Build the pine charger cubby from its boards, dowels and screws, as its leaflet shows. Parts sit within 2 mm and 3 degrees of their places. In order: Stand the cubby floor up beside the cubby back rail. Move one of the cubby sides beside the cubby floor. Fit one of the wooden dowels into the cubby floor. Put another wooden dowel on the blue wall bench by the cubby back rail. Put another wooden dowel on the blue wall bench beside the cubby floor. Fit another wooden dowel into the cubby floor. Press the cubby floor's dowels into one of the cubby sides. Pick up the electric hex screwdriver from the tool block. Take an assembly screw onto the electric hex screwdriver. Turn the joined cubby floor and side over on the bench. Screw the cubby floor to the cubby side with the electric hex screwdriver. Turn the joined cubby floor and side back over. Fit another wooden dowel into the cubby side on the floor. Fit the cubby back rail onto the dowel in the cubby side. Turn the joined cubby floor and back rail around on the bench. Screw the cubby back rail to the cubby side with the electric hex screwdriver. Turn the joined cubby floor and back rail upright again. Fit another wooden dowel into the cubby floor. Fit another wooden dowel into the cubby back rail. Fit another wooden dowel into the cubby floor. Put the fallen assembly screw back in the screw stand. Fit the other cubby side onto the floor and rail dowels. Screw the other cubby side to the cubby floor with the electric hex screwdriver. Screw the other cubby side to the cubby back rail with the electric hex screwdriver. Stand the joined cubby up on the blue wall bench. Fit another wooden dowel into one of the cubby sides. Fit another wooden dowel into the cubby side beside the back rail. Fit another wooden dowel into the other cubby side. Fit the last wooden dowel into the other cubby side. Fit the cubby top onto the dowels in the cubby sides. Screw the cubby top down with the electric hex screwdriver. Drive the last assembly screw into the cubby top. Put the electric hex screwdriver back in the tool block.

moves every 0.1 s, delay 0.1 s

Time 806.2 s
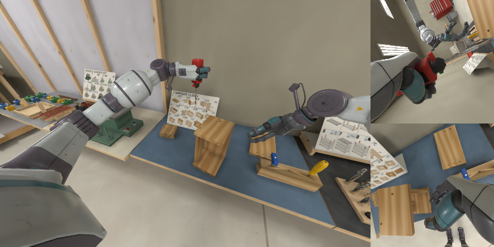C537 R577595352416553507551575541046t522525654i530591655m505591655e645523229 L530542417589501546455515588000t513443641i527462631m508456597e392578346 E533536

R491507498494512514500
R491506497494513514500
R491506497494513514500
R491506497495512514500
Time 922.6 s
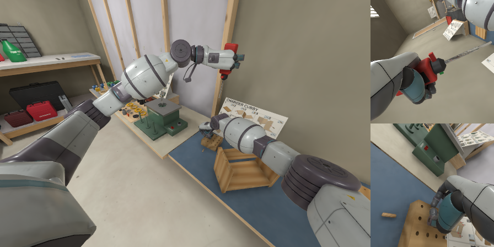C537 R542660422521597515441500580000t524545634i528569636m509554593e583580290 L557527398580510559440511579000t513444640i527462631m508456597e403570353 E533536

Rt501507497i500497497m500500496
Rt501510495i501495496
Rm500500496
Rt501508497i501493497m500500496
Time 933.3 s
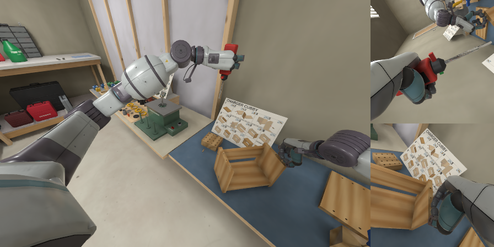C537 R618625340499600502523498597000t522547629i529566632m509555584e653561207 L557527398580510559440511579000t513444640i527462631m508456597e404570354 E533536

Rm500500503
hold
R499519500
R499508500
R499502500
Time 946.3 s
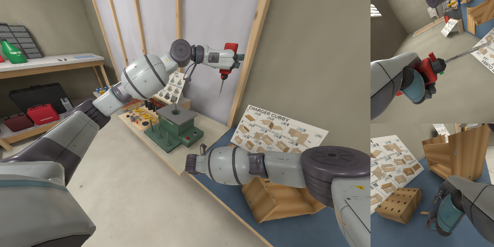C537 R560666359540571558582499443007t524539633i527578635m509554593e589571290 L557527398580510559440511579000t513444640i527462631m508456597e403569353 E533536

hold
R505503506500498500500
R511507512500496500500
R513509514500495500500
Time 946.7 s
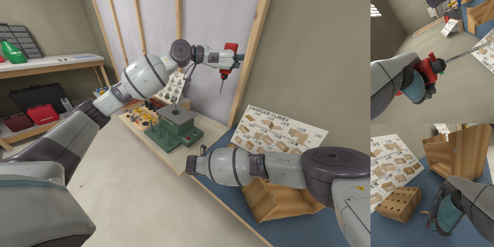C537 R560667359539571559583500445007t524539633i527578635m509554592e590571290 L557527398580510559440511579000t513444640i527462631m508456597e403569353 E533536

R510510511500496501500
R506509506
R502509502500499500500
R500506500
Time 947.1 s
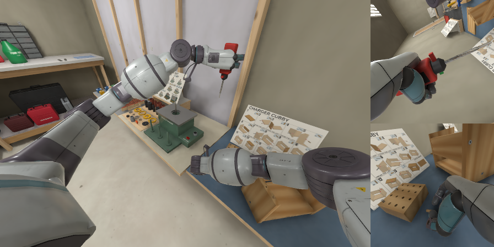C537 R564671364536571561586500449007t524539633i527578635m509554593e591572289 L557527398580510559440511579000t513444640i527462631m508456597e403569353 E533536

hold
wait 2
R500502500t500500501
R500503500
hold
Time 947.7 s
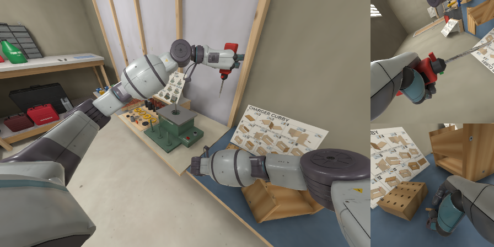C537 R564672364536571561586500449007t524539633i527578635m509554593e590573289 L557527398580510559440511579000t513444640i527462631m508456597e403569353 E533536

Rt499499501m499500501
hold
R501502500500500500500
Rt499501501i500498500
Rt499504500i500495500
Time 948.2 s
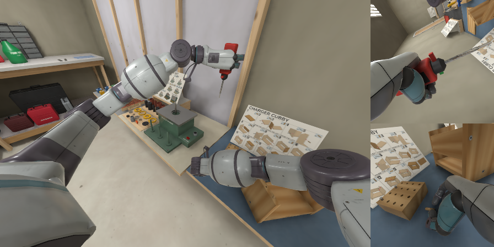C537 R564673364535571561586501450006t525539633i527578635m508554593e590573289 L557527398580510559440511579000t513444640i527462631m508456597e403570353 E533536

hold
Ri500495500
R501502500t498503500i500495500
Ri500495500
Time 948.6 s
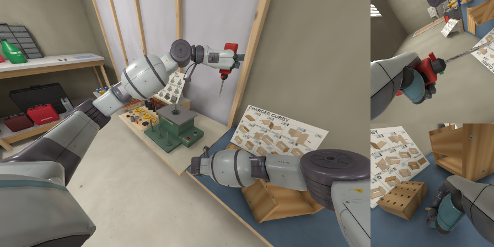C537 R564673364535571561586500450001t526542633i527573636m508554593e590573289 L557527398580510559440512579000t513444640i527462631m508456597e403570353 E533536

Rt499503500i501495500
Rt499504500i501495500
Rt498504500
Rt498504500i500499500
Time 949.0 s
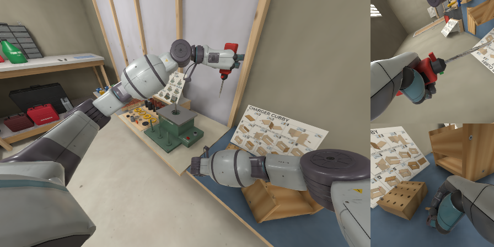C537 R564673364535571561586500450000t526545633i528567636m508554593e590573289 L557527398580510559440511579000t513444640i527462631m508456597e403570353 E533536

Rt498501499i500498498m500500499
Rt499502498i501496497m501499496
hold
Rt499503499m500500496
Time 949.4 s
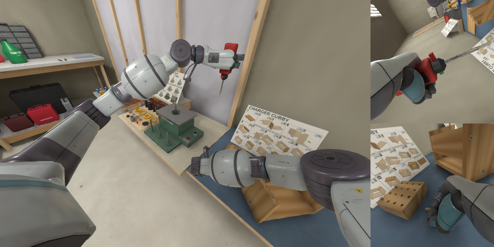C537 R564673364535571561586500450000t526545633i528567636m509554591e590573289 L557527398580510559440511579000t513444640i527462631m508456597e403570353 E533536

Rm500500496
Rm500500496
Rm500500496
hold
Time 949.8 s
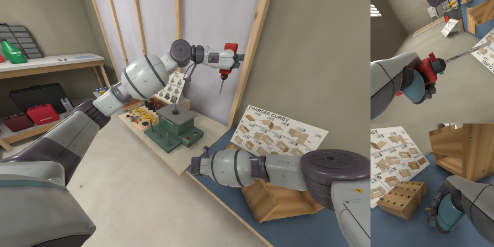C537 R564673364535571561586500450000t526545633i528567635m509554586e590573289 L557527398580510559440511579000t513444640i527462631m508456597e403570353 E533536

Rm500500496
hold
hold
Rm500501498
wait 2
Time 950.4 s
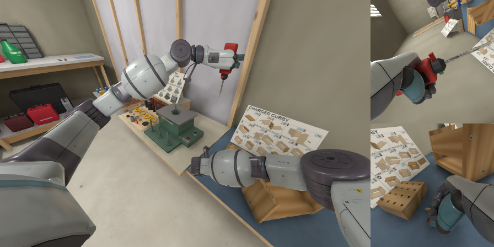C537 R564673364535571561586500450000t526545633i528567635m509555581e590573289 L557527398580510559440511579000t513444640i527462631m508456597e403569353 E533536

R501499500t499506498i500494497
R501496500t500508497i501492496
R500493500t500509496m500501499
R500492500t500506497i501494497
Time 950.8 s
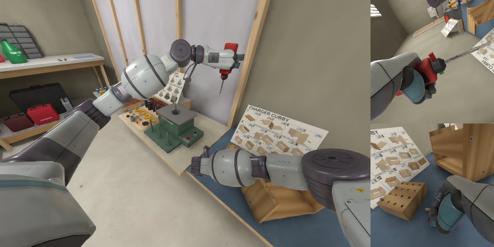C537 R565672364536571561586500450000t525545633i528567636m509555581e591572289 L557527398580510559440512579000t513444640i527462631m508456597e403569353 E533536

R500492500t500504498i500496497m500501498
R500492500m500500499
R499492500
R500493499i501495498m500499501
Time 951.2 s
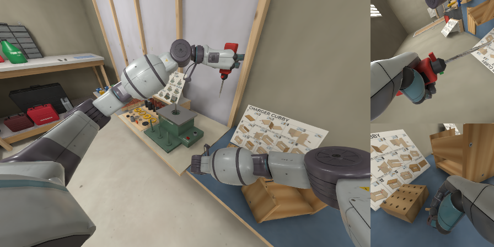C537 R564668364536571561586500450000t525545633i527567636m509556579e592570289 L557527398580510559440511579000t513444640i527462631m508456597e403569353 E533536

hold
hold
R500500500
hold
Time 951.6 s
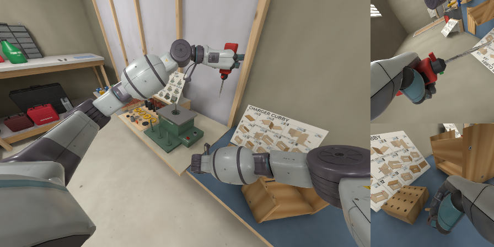C537 R565667364536571561586500450000t525545633i528567636m509555580e592569289 L557527398580510559440512579000t513444640i527462631m508456597e403569353 E533536

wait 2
R504486499503503502500
R508473499507506504500
R514471499511509505500t501504498i501495497
R516479498513511506500t501505498i501494497m500501499
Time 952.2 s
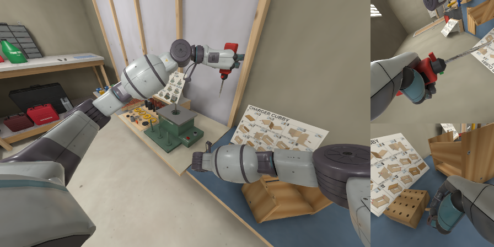C537 R566661364536569563584505446000t525545633i528567636m509555580e595566287 L557527398580510559440512579000t513444640i527462631m508456597e403569353 E533536

R517483499513513507500t501506497i501494496
R517483500513513507500t501507497i501493496
R517484499513512507500t501508496i502492495
R516483498514512507500i502491495
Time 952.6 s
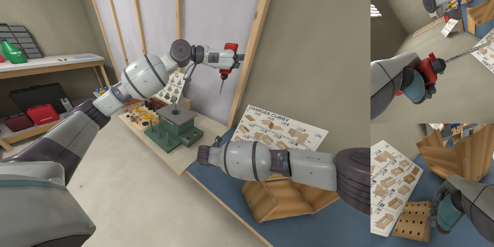C537 R573653364542560568573523435000t525545633i527567636m509556579e603566283 L557527398580510559440512579000t513444640i527462631m508456597e403569353 E533536

R517483498514512507500
R517483499514512507500
R517484500514512507500
R516484500513512507500
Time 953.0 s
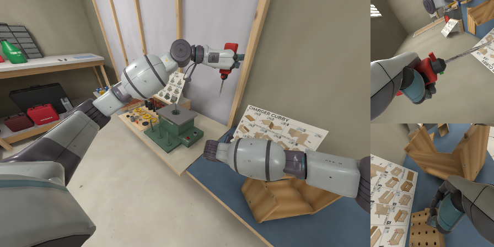C537 R580646363548551571558543430000t525545633i528566636m509556579e610566278 L557527398580510559440511579000t513444640i527462631m508456597e403570353 E533536

R516483499513512507500
R516483499513512507500
R516483499514512507500
R516483500514512507500
